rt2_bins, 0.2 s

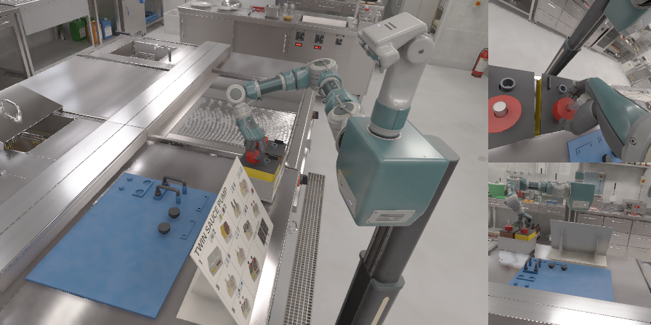R 277 -421 173, -1 0 -100, -59 81 1, 44, tips 15 17 124, 24 76 125, 6 77 125, -9 40 59, -21 40 53. Base. Camera 475 683 892, -12 -82 -57, -99 9 8

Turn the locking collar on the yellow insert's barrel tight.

0 128 128 128 127 128 51 178 128 128 128 128 128 128 128 128 128 128 129 127 128 129 127 128 128 128
